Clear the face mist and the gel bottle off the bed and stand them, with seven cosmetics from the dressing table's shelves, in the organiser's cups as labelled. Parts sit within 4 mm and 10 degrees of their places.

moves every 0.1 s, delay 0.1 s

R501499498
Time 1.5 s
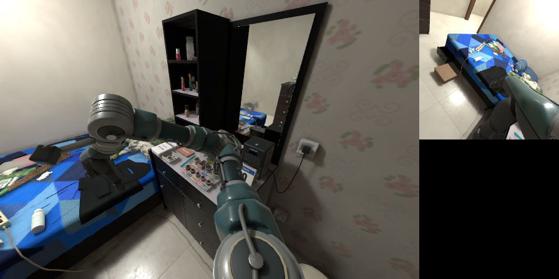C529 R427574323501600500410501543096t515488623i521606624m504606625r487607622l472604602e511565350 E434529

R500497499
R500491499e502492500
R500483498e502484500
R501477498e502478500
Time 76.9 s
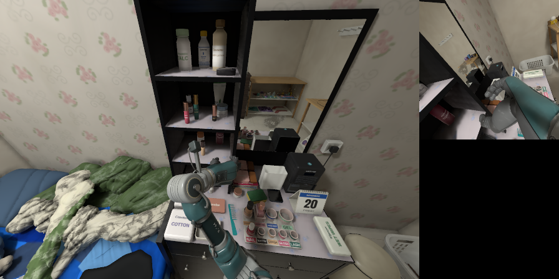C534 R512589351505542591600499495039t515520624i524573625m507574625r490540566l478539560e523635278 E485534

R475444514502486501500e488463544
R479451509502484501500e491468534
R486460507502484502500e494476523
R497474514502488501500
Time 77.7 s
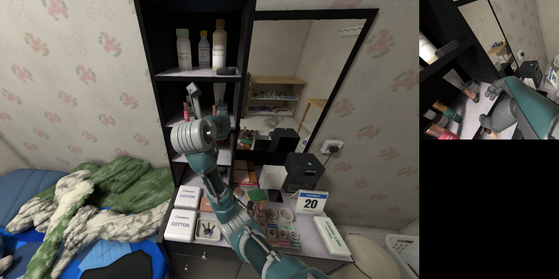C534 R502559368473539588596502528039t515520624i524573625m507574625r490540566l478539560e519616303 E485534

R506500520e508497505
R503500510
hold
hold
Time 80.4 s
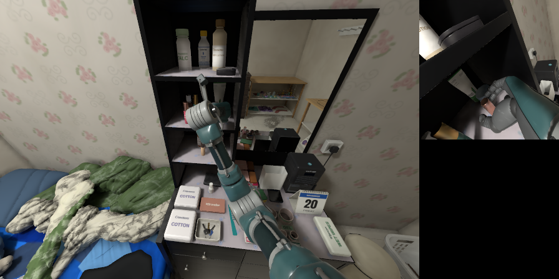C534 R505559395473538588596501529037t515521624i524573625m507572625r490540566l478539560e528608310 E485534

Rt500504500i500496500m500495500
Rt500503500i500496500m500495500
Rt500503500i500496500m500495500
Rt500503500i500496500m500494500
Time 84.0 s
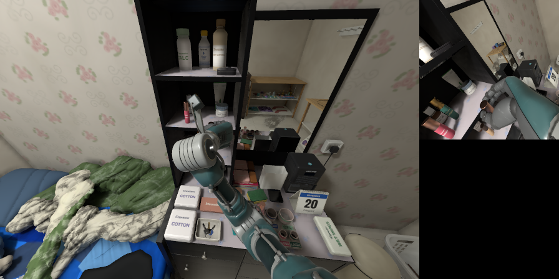C534 R503563359471535589595501530015t515528624i524557626m506559625r490542556l478542551e529617303 E485534

R533549488500495499500e542542447
R535550490500495499500e542540435
R535550491500495500500e550529432
R537550491500495500500e559517430
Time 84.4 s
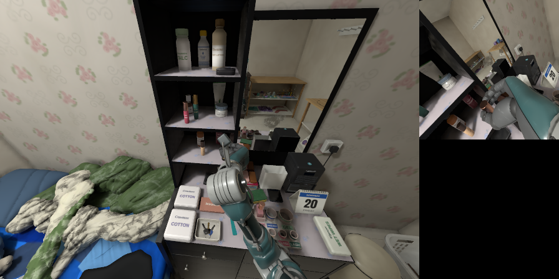C534 R517585354465535587593501537015t515528624i524557626m506559625r490542556l478542551e546635281 E485534

R538550490499495499500e561505428
R537549488499494499500e559493426
R536549485499494500500e554484425
R536549482499493500500
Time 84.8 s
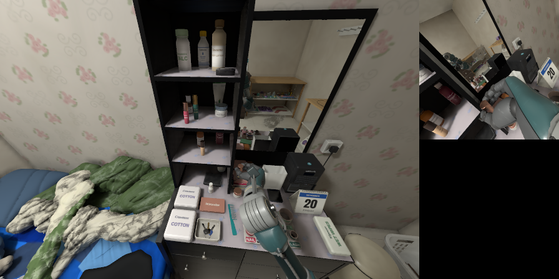C534 R533606349457536583589501546015t515528624i524557626m506559625r490542556l478542551e571638250 E485534

R536548479500492499500
R534546474500492499500e528466432
R531545470499492499500e518465438
R527544465499492499500e506468443
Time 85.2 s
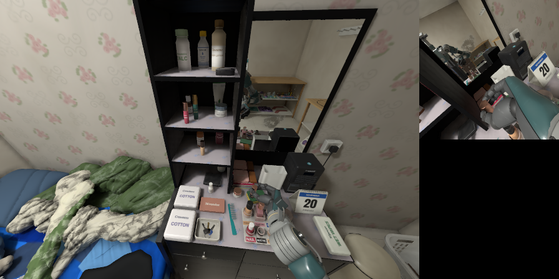C534 R548627339448537577583501556015t515528624i524557626m506559625r490542556l478542551e587625219 E485534

R522543462499493500500e495474447
R514542465500494500500e485485458
R507539471500495499500e479495470
R501531483e480503483
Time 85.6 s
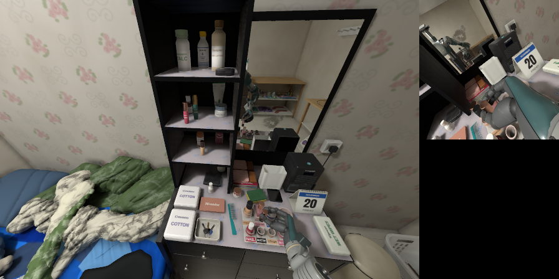C534 R556646324441538571577501564015t515528624i524557626m506559625r490542556l478542551e585615197 E485534

R499522493500499500500e486506494
R499512499e494505499
Re499502501
R499500501
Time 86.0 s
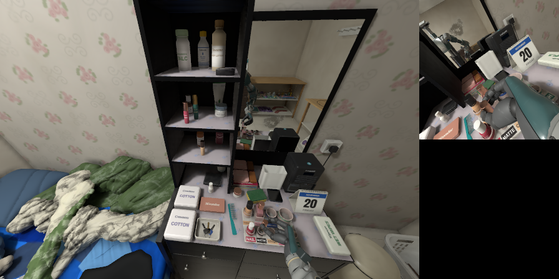C534 R557654320439538570576501565015t515528624i524557626m506559625r490542556l478542551e578616192 E485534

hold
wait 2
R499500501
R499500502
Rt502513497
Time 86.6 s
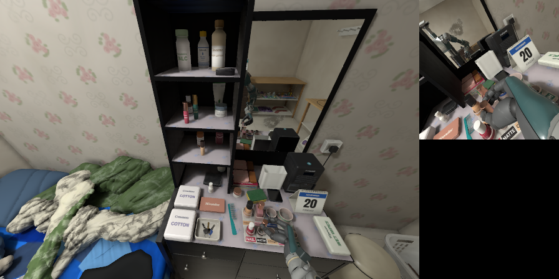C534 R557654321439538570576501565015t515528624i524557626m506559625r490542556l478542551e578617193 E485534

hold
hold
R499500500499499500500
R499501501497499500500
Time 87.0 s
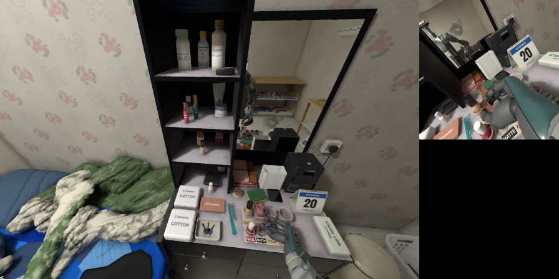C534 R557654321439538569576501565015t516528624i524557626m506559625r490542556l478542551e579617193 E485534

R499502501497500500500
R499504500
R499505500
R499505500
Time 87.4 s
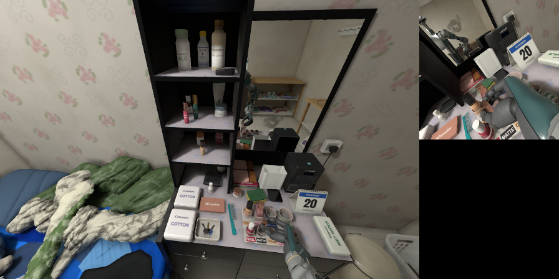C534 R557655321439541568575504566015t516528624i524557626m506559625r490542556l478542551e581615194 E485534

R499506500
R499506500
R499506500
R499505500
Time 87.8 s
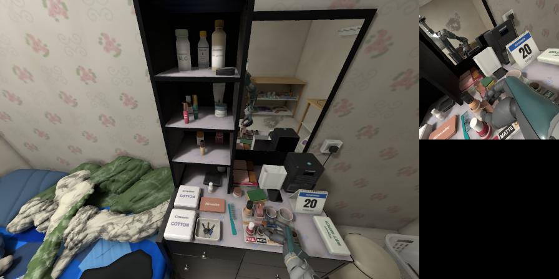C534 R557658321439540568575503566015t516528624i524557626m506559625r490542556l478542551e580617194 E485534

R499505500
R499506500
R499506501
R499505501
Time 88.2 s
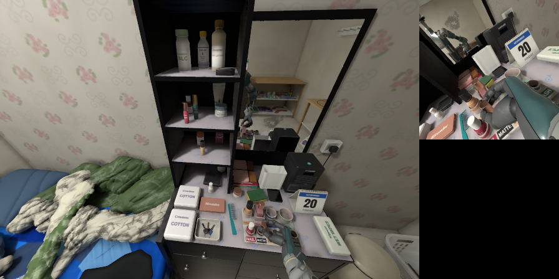C534 R557660321439540568575504566015t516528624i524557626m506559625r490542556l478542551e578618194 E485534

R499505500
R499506500
R500505500
R499503500
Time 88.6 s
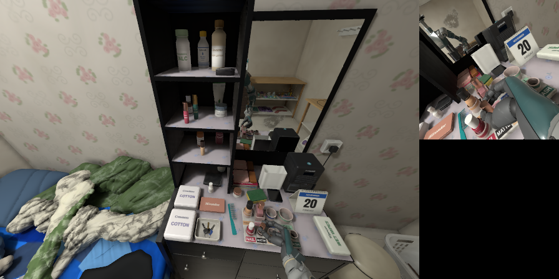C534 R557662321439540568575503566015t516528624i524557626m506559625r490542556l478542551e576620195 E485534

R499500500t500513496m499496499
hold
hold
hold
hold
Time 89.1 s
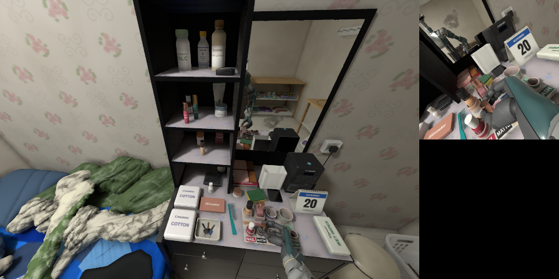C534 R557662321439540568575503566015t516528624i524557626m506559625r490542556l478542551e576620195 E485534

hold
Rt500509498i499495498m500497499
Rt500503500i500499500m500499500
Rt500499500i500501500m500501500
Rt500499500i500501500m500502500
Rt500498500i500502500m500502500
Rt500498500i500502500m500503500
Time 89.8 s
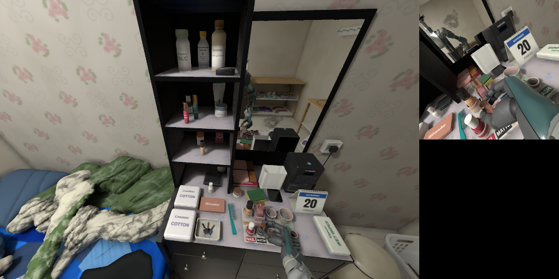C534 R557663321439541568575503566019t516526624i525559626m506561625r490542556l478542551e576620195 E485534

Rt500494500i500508500m500507500r500499502l500499501
Rt500490500i499515500m500512500r500499504l500498504
Rt499493500m500511500l501497504
Rt499498500r500499506l501499505
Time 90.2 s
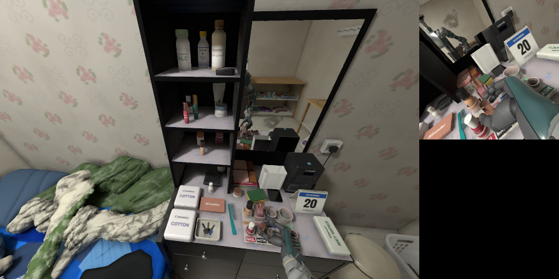C534 R557663321439541568575503566036t516519625i524570626m506570625r490541558l478540553e576620195 E485534

hold
Rr500499505l500500503
Rr500500502
Rr500500502l500500502
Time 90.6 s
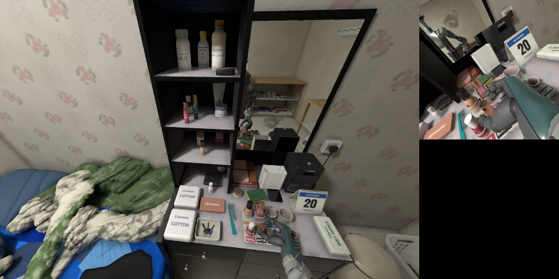C534 R557663321439540568575503566041t515519624i524575626m506575625r490540564l478539557e576620195 E485534

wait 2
R506496493t500501500i500498499r500500501l501500501
R512491486m501499500
R517486481
R519484479t500501500
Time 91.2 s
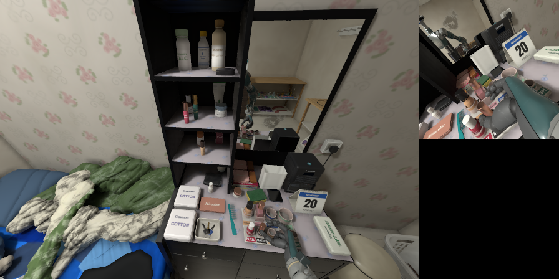C534 R559661318439541568575503566040t515519625i524573625m506575625r490540566l479539559e577617192 E485534

R518482479m500499500
R513480483
R501479495500501500500
R488479509501503501500
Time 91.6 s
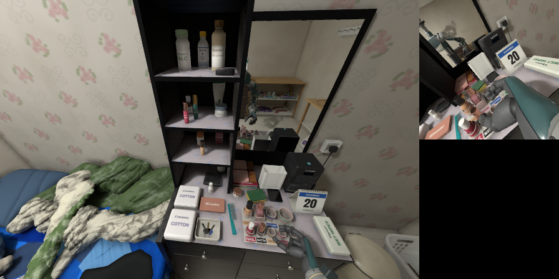C534 R567653310439541568575503566038t515520625i524573625m507573625r490540566l479539560e580606184 E485534

R472478523502504501500
R460477532503504501500e500528525
R453477536503504502500
R451477537503505502500
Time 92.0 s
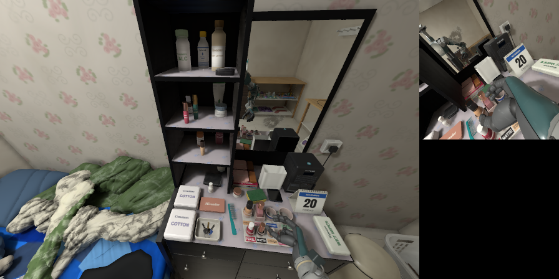C534 R557643318442538572579503562038t515520625i524573625m507573625r490540566l479539560e581611189 E485534

R449477536503505502500
R447478534503505502500e465545545
R446478532503504501500e459540547
R446477531503504501500e462534552
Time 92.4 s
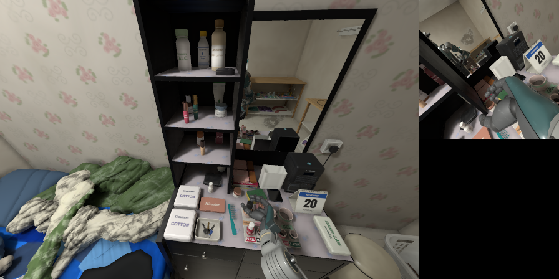C534 R536633334447533578583503556038t515520625i524573625m507573625r490540566l479539560e570631207 E485534

R446476529504505502500e470526558
R446474527504505502500e478518566
R446473526504505502500e481510572
R447472525504505502500e481503575
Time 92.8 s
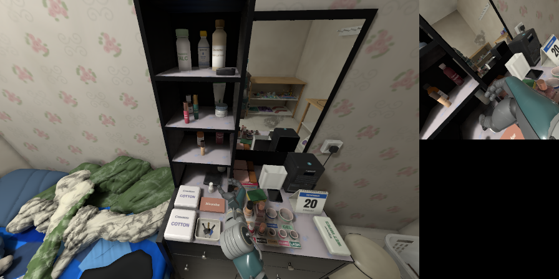C534 R513622347452527583587502549038t515520625i524573625m507573625r490540566l479539560e555643232 E485534

R451471523504504501500e476497570
R457471523504504501500e477490567
R470476524503503501500e485486556
R486483526502502501500e494485543
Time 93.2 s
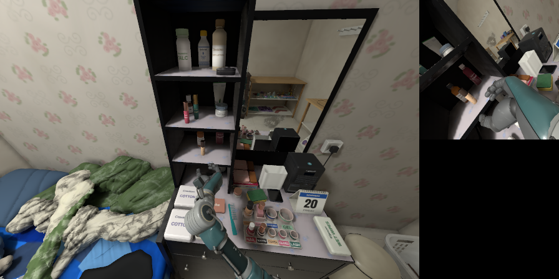C534 R492610359458521588590501543038t515520625i524573625m507573625r490540566l479539560e546642263 E485534

R500491528e502488529
R509496530e506491520
R510498527e506493514
R507499520e504494510
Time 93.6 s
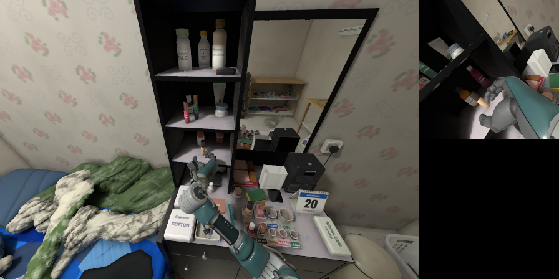C534 R491606371460519590591501541038t515520625i524573625m507573625r490540566l479539560e545637277 E485534

R503500510
hold
hold
hold
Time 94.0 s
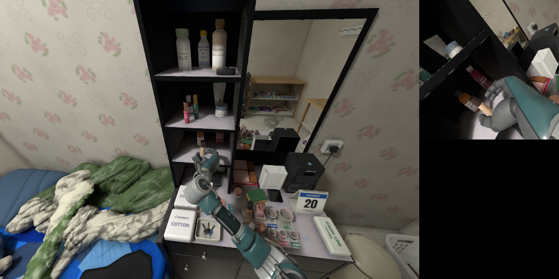C534 R493606377459519589591501541038t515520625i524573625m507573625r490540566l479539560e546636280 E485534

hold
hold
R499499498
R499499497
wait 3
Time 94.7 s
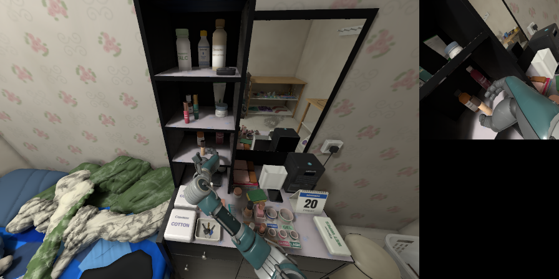C534 R493606377460519589591501541038t515520625i524573625m507573625r490540566l479539560e546636279 E485534

R500499506
R500498513501500500500
R499497518
R498498519
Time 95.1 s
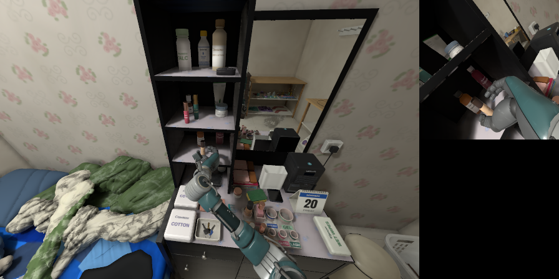C534 R493605381460518590591500541038t515520625i524573625m507573625r490540566l479539560e546635281 E485534

R497498520e495493514
R496499519e495492514
R495499517e493493512
R494499513e493494509
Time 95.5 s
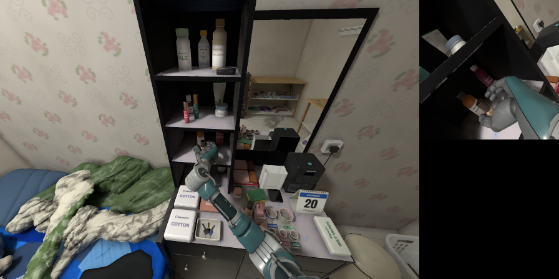C534 R492605390460518590591500541038t515520625i524573625m507573625r490540566l479539560e544632286 E485534

R496499506
hold
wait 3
Rt500505500i500496500m500495500
hold
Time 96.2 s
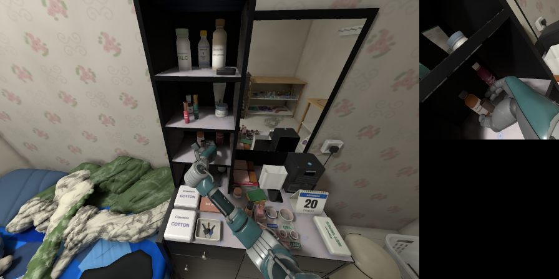C534 R491605393460518590591501541038t515520625i524573625m507573625r490540566l479539560e542631288 E485534

Rt500505500m500495500
Rt500505500i500496500m500495500
Rt500505500m500495500
Rt500505500i500496500m500495500
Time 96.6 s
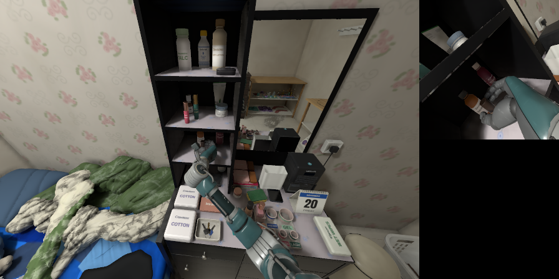C534 R491605393460518590591501541025t515527625i524568625m507566625r490540566l479539560e542631288 E485534

Rt500505500i500496500m500495500
Rt500505500m500498500
Rt500499500i500496501m500500499
Ri500496500m500500499
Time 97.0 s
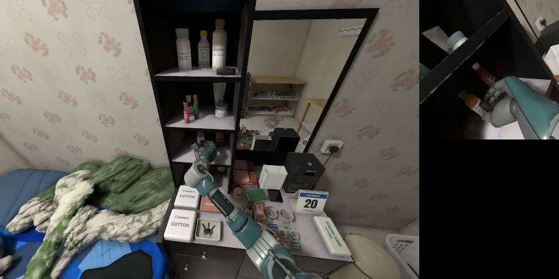C534 R491605393460518590591501541019t515530625i524564625m507563626r490540566l479539560e542631288 E485534

Rt500505499i500499500m500497499
Rt501513497i500499499m500495499r500500498l500500498
Rt501518495i499497498m499493498r500500497
Rt501515496i499495498l500500497
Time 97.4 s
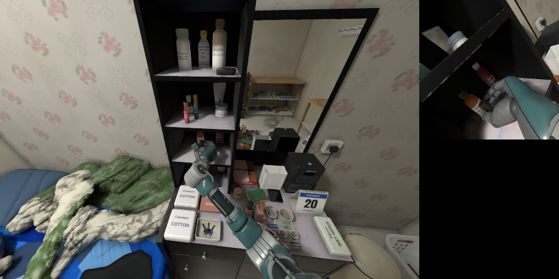C534 R491605393460518590591501541017t515531625i524563626m507563625r490540566l479540559e542631288 E485534

Ri499493498m499491497r500500497
Rr500500497l501500498
Rl501501498
Ri499494498m500492497r500500497l501501498
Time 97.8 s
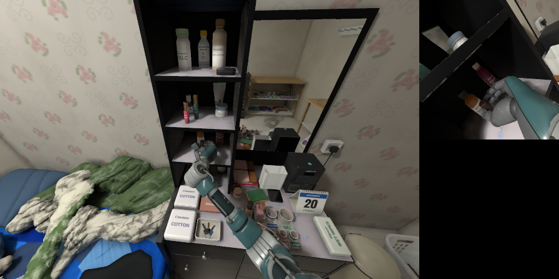C534 R491605393460518590591501541016t515532625i524563625m506563626r490540562l479540556e542631288 E485534

hold
R499498499501500501500r500500497l500500498
R499495499503500501500
R501494494504500501500r499501497l500500498
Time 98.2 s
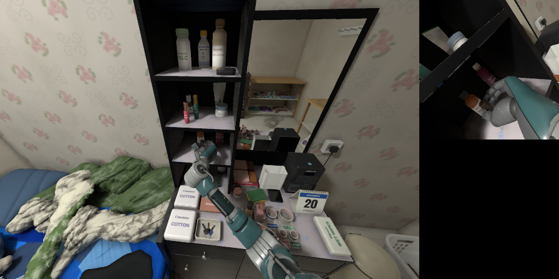C534 R491604393459517590591501541016t515532625i524563625m506562626r491540559l479540553e542631288 E485534

R505496486
R506499476
R504500469r500501499l500501499e509509485
R499499466e507508485
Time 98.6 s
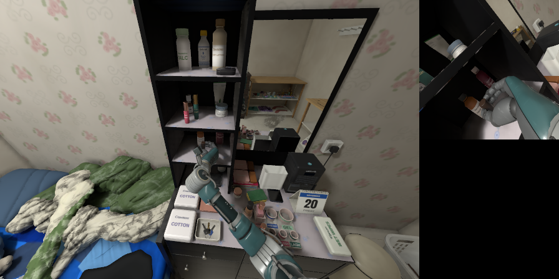C534 R493603386459514590591500541016t515532625i524563625m506562626r490541557l479541552e544633285 E485534

R494499465e502508485
R491499466r500502499e497508484
R488500467e495508485
R491501468e498507485
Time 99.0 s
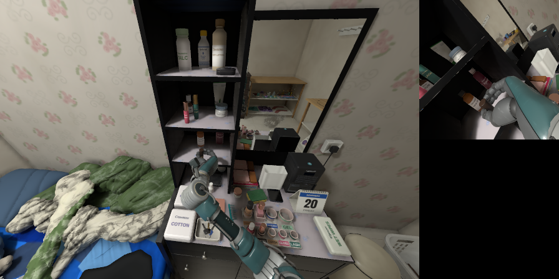C534 R490603371459514590591500541016t515532625i524563625m506562626r490542556l478542551e545637278 E485534

R498503469e505507484
R513506472500499500500e519506480
R531510474500498500500e539503474
R545513476500497500500e556497469
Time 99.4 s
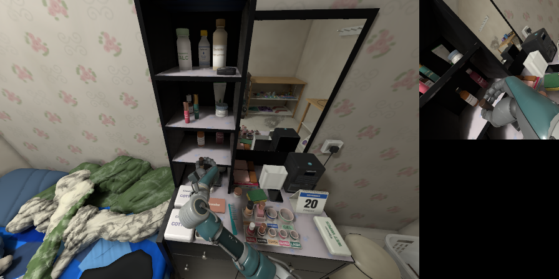C534 R493605359458515590591500542016t515532625i524563625m506562626r490543556l478542551e548640270 E485534

R553516478500497500500e566489466
R556517480500496500500e571479463
R556517480499496500500
R556516480499497500500e556470447
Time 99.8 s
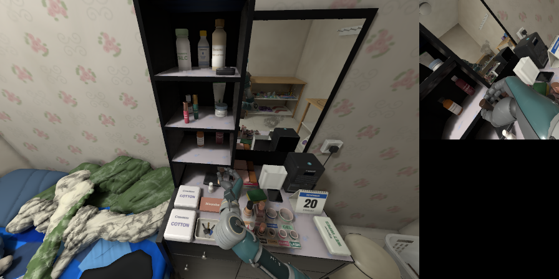C534 R516612349453515587588501547016t515532625i524563625m506562626r490543556l478542551e575635255 E485534

R555516481500497499500e536475432
R554517479500496499500e519478422
R554519477500496499500e503480419
R554521475500496499500e486483421
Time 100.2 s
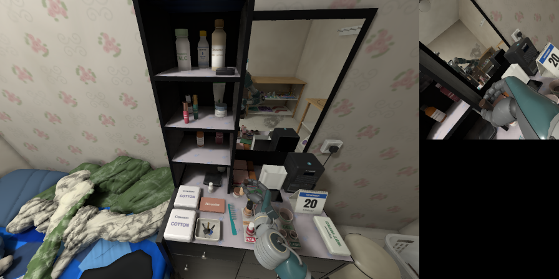C534 R539620340448516584585501553016t515532625i524563625m506562626r490543556l478542551e592623228 E485534

R553524473499496499500e472488428
R547528470499496500500t500513496m499491496e461494438
R540533467500496500500e457497451
R528537469500497499500
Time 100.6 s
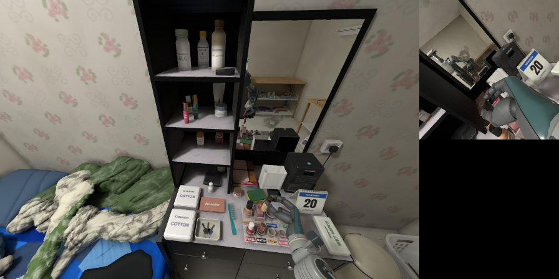C534 R561631328443517580581501558016t515532625i524563625m506562625r490543556l478542551e582618197 E485534

R515541476500498499500
R505538485
R500529494500499500500
R498517499
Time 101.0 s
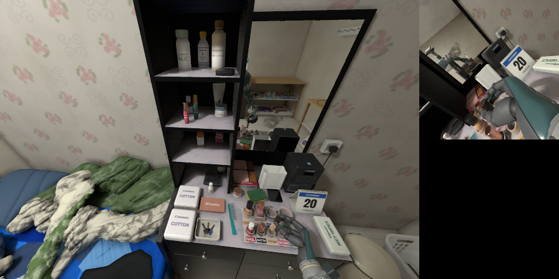C534 R568648318441518578580501560016t515532625i523563625m506562625r490543556l478542551e564621188 E485534

R499507500
hold
hold
hold
hold
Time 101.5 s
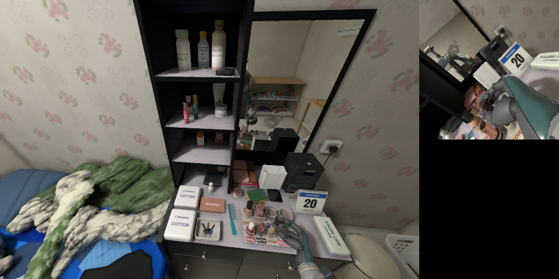C534 R567651318440518578579501561016t515532625i523563625m506562625r490543556l478542551e561623188 E485534

hold
R499500502
hold
hold
hold
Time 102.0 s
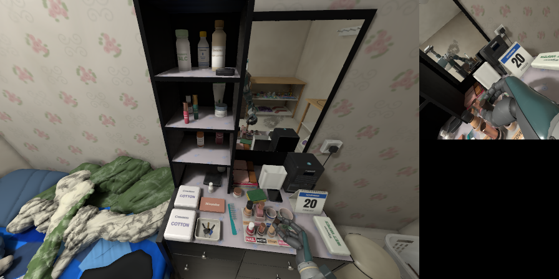C534 R567651318440518578579501561016t515532625i523563625m506562625r490543556l478542551e561623189 E485534

R500500501499500499500
R501501502499500497500
R502503502499500497500
R501504501
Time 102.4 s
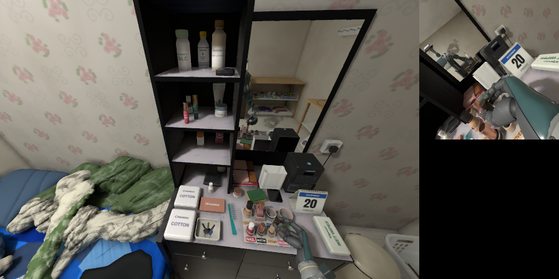C534 R568651319441520578579499561016t515532625i523563625m506562625r490543556l478542551e562623189 E485534

R499505500
R498506500
R499506500
R499506500
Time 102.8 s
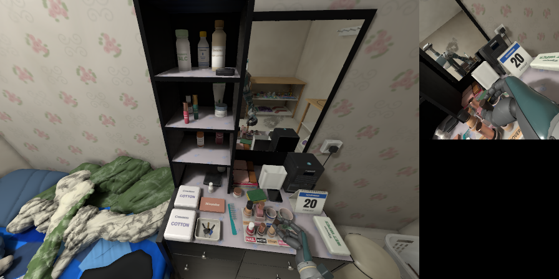C534 R568653319441521578579499561016t515532625i523563625m506562625r490543556l478542551e562624190 E485534

R499505501
R499505501
R499506500
R499506500
